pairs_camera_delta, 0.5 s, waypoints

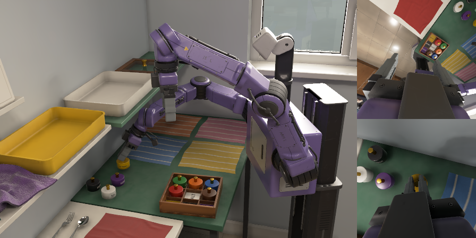R -243 160 1774, -54 80 27, -14 -40 91, 14. L -29 -26 1226, 3 91 41, -11 -41 91, 94. Base. Camera 1709, -3 -91 -41

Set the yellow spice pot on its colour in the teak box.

R: position x=+120 y=+16 z=-157 rotation rx=-0.5 ry=-15.2 rz=-6.6 grip=-14 | L: position x=+0 y=+0 z=+0 | base forward=+0 left=+0 turn_left=+0.0
